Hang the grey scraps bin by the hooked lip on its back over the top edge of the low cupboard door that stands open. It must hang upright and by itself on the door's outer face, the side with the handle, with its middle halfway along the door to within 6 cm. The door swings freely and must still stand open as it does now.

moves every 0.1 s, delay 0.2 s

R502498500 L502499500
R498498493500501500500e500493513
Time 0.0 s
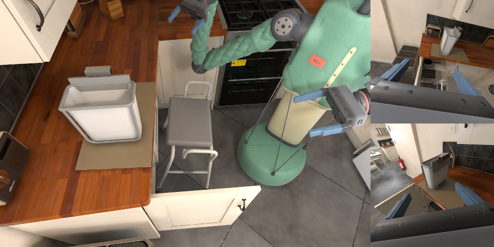C555 R497623458441532426420489559110e528727528 L584622341407535498499503600110e734646277

R492498481501503499500e496482528
R485497469501506497500e487473522
R480497460501508496500e478467508
R478497454502510495500e471461500
R478496454503511495460e468456494
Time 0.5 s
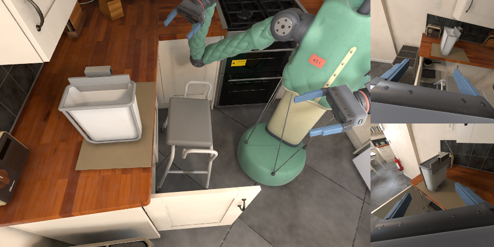C555 R492623447437535431424491564110e525720536 L584622341407536497498503600110e734645277

R480496459502511495500e470455490
R483496465502511495500e473450499
R485496467502510495500e475442506
R485497470502510495500e477447499
R486499473501509495500e481470477
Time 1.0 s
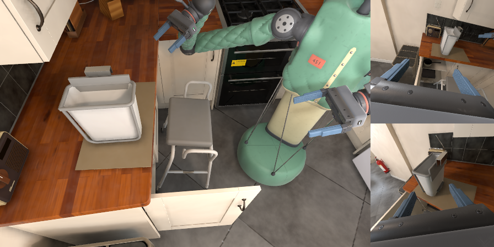C555 R480623425428545447438494579072e509696535 L584622341407536498499503600110e734646277

R486498472501509495500
R484498467502510495500
R481498463503512494500
R479498459503513494500
R479499459503513494500e488481445
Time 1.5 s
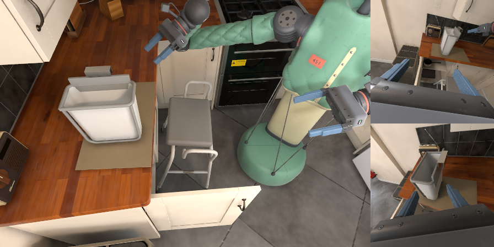C555 R471623410425553461452497588070e499680521 L584622341407536498499503600110e734646277

R479500460502513494500e488467461
R477500460502512495500e489460467
R475502460502510495500e492462468 L502498502
R472505460502509495500e494462470 L501498501
R472508466501507497500e496466478
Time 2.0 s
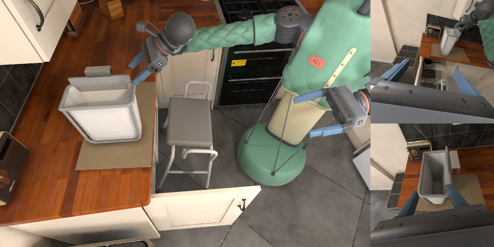C555 R457624384425564485476495597070e491666495 L584622341407536497498503600110e734645277

R476510477e497473492
R483509487499500499500e499482497
R492504497e500495497
Re500498497
hold
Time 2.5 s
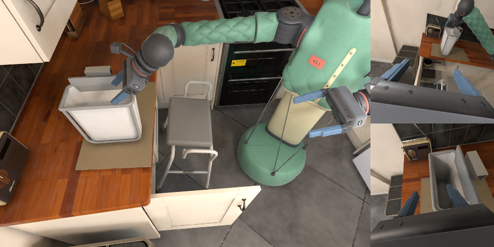C555 R444629370427568493485494599070e489649487 L584623341407536498499503600110e733645277

hold
R495507499e500499499
R487517499e500498504
R481522499500500501500e500501501
R479524499500500501475
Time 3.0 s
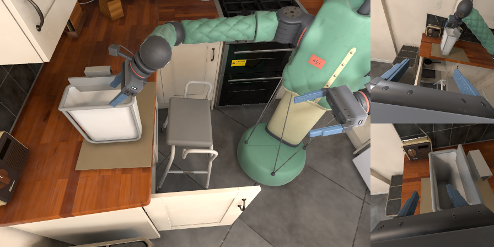C555 R443631370427568492484495599070e489647489 L584622341407536498499503600110e734645277

R480523499
R483518499
R487514499
R489510499
R491507499
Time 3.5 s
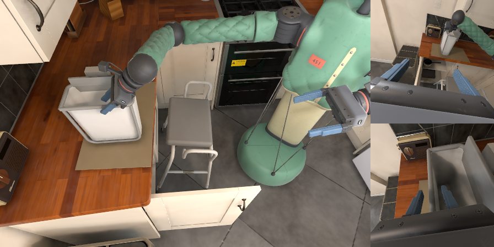C555 R431644369427568492484495599045e489650491 L584622341407536498499503600110e734645277

R493506499
R497503500
hold
R502498500
R502498500500500500460
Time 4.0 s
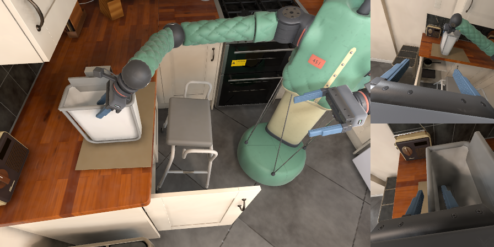C555 R426649369427568492484495599045e489651491 L584622341407536498499503600110e734645277

R502498500500500500460
R502498500500500500463
hold
R501498500
hold
R502496500
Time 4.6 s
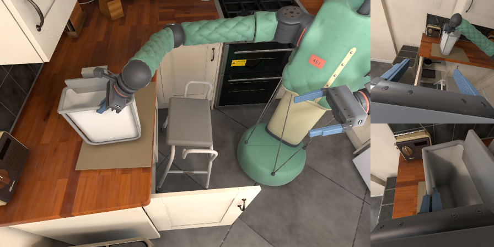C555 R426649369427568492484495599003e489651491 L584622341407536498499503600110e734645277

R502493500
R503486500
R505480499
R508476497
R510476494
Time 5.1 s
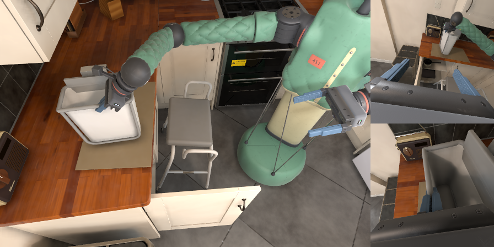C555 R426646369427568492484495599003e489651491 L584622341407536498499503600110e734645277

R509482494
hold
R502496501
hold
hold
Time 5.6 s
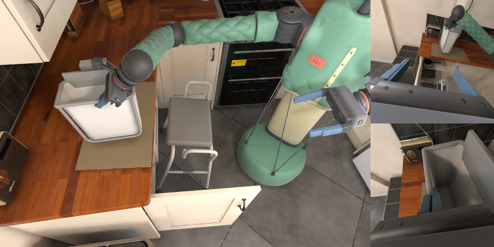C555 R429639366427568492484495599003e489647487 L584622341407535498499503600110e734645277

R502497500501500501500
R504497498
R513496490500499500500
R523496480500497500500
R533496471499496501500
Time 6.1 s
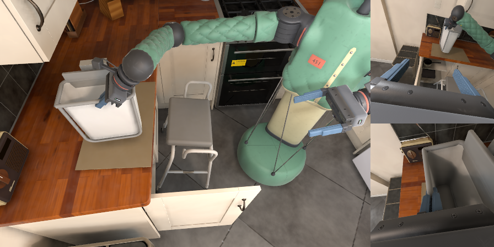C555 R430639366427568492484495599003e489647487 L584622341407536498499503600110e734645277

R540495466498495500500
R544494464498494500500
R545494464498493500500
R546494465498492500500e504500470
R546493466497492499500
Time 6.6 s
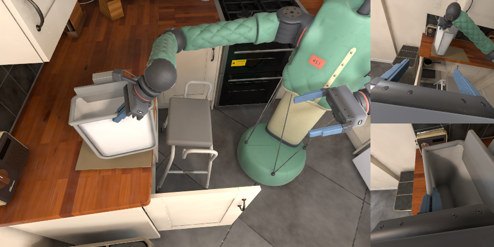C555 R447637350428568484477499597003e490649476 L584622341407536498499503600110e734645277

R545493466497492499500
R546494465498492499500
R545494465498492500500
R544494466497493500500
R544495466497493499500
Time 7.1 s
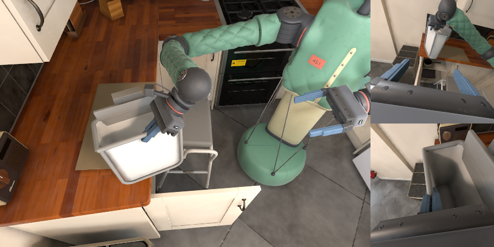C555 R474635328434568468461505592003e492649461 L584622341407535498499503600110e734645277

R545495465498493499500
R544495465498495499500
R542495464499496499500
R540497462500498500500e518495457
R538498461e517481461
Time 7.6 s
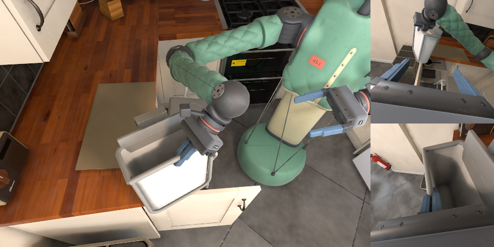C555 R498633308440568457451511587003e498649444 L584622341407535498499503600110e734645277

R538498461500501501500e520479458
R536498463e523488458
R538502462e524487459
R537506464e523484464 Le500501500
R534519470e522498468
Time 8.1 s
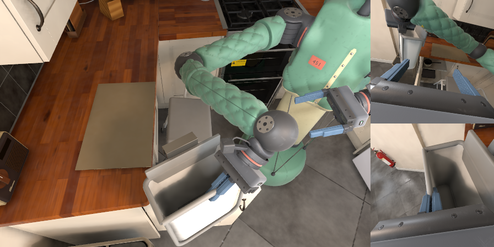C555 R519634286440568457451511586003e508642422 L584622340406535498499503600110e733645277

R529529475e521512471
R521540484500501500500e515522481
R510548494500503500500
R499550501500506500500e505520495
R493552505501508500500e503510497
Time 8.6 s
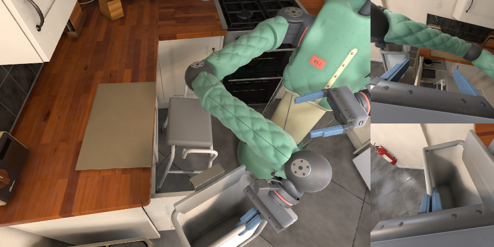C555 R534650271439567458452511587003e518642407 L584622340406535498499503600110e733645277

R488551507501510501500e504516497
R486550506501512501500e506515495
R486550506501512500500e507510493
R486550507501512500500e508514493
R486550508501512500500e509509491
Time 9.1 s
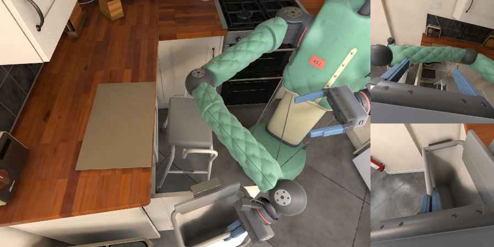C555 R529680273432567470469512594003e518650407 L584622340407535498499503600110e733645277

R486550509501511500500e510513490
R488546509500509501500e510520491
R491544509500507501500
R494533507501505500500
R497525506
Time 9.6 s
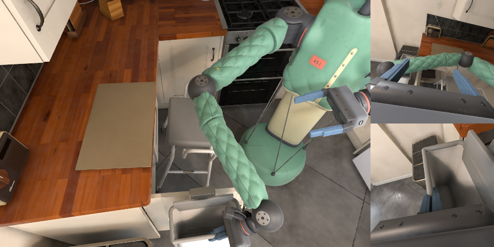C555 R522708276427567483488512599003e521656405 L584622340407535498499503600110e733645277

R499512505
hold
hold
hold
hold
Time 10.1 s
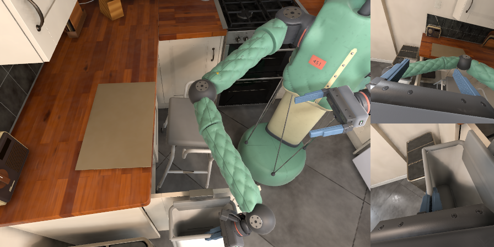C555 R520718278427567486492511599003e521663406 L584622340407535498499503600110e733645277

hold
R500497502500501500500
R500496502
R500496502
hold
hold
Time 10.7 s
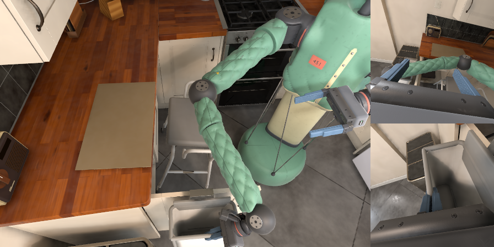C555 R520718278427568487493512599003e522663406 L584622340407535498499503600110e733645277

R500500505
R500502508
R499503509500500501500
R500502509
R500502508
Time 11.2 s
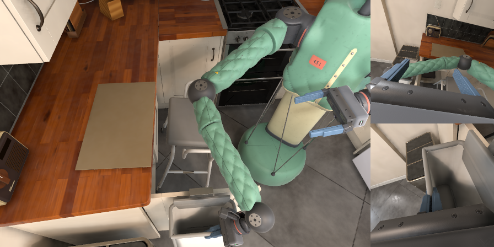C555 R520719280427567487493512599003e521663407 L584622340407535498499503600110e733645277

R500502506
R500503505
R501504506500499500500
R501504506
R500505506501499500500
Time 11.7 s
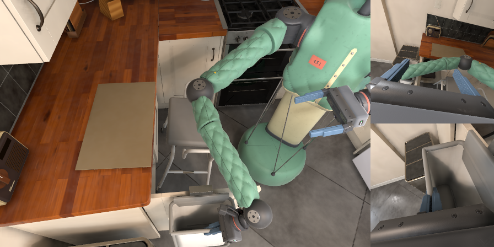C555 R520721283427567486492512599003e519664409 L584622340406535498499503600110e733645277

R500508505503499500500
R501512505504500501500
R501516504506500501500
R500518502508500501500
R500517501508501501500e515500482
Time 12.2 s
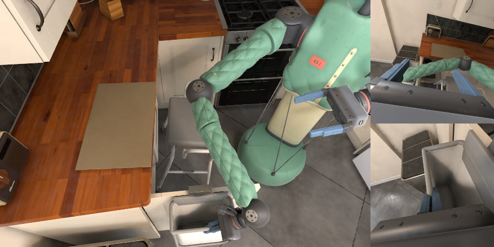C555 R520728285427567488491507599003e519667410 L584622340407535498499503600110e733645277

R500514500507501501500e514492482
R499508500505500500500e511494486
R500504501503500500500
R500501502
hold
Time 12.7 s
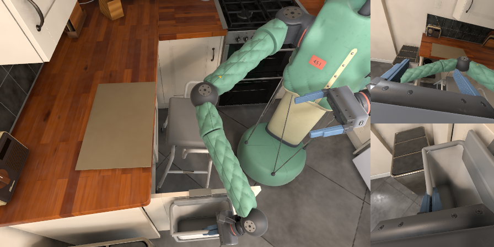C555 R519736285426568497492495600003e523665404 L584622340406535498499503600110e733645277

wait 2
R500498501500500500540
R500498501500500500540
R500498501500500500540
R500498502500500500540
R500499502500500500532
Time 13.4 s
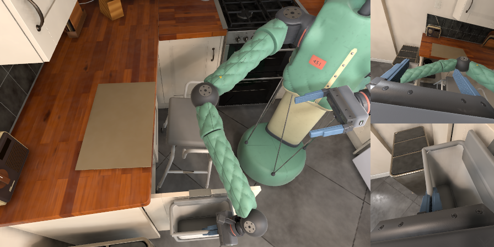C555 R519737285426568498492495600006e524665404 L584622340406535498499503600110e733645277

hold
hold
hold
R503494501
R509486502
R517477502
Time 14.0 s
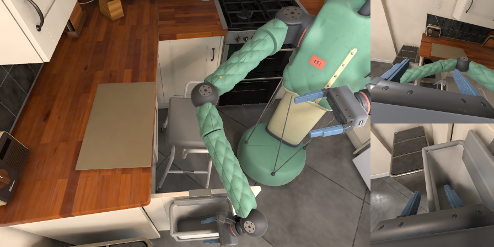C555 R519737285426568498492495600060e524665404 L584622340407535498499503600110e733645277

R522470502
R527463500500500500540e508477485
R528462498500500500540e511470481
R528462495500500500540e513477482
R528464493500500500527e515484482
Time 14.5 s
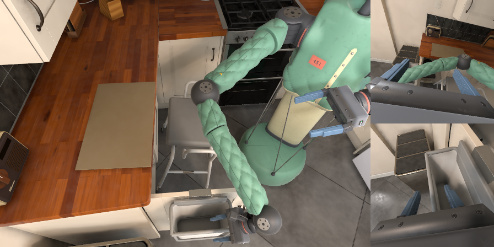C555 R529724285426568497492495600061e524658402 L584622340407535498499503600110e733645277

R523470494
R517476494e513489486
R511486497e512490487
hold
hold
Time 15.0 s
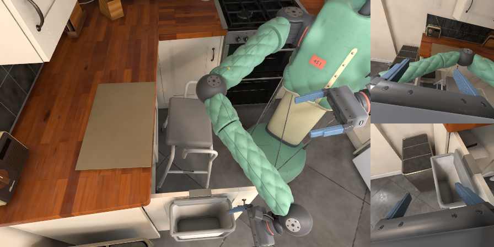C555 R543708281426567497492495600110e529646395 L584622340406535498499503600110e733645277

hold
hold
hold
hold
hold
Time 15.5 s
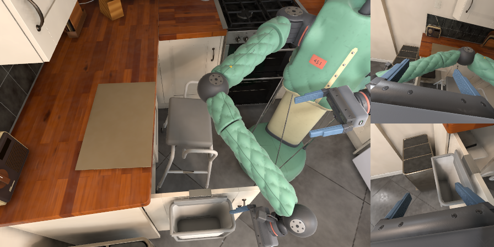C555 R544706281426567498492495600110e529644394 L584622340407535498499503600110e733644277

hold
R500498501
hold
hold
R500498502
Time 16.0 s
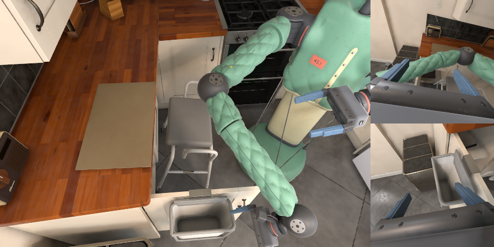C555 R544706281426567498492495600110e529644394 L584622340406535498499503600110e733644277

done
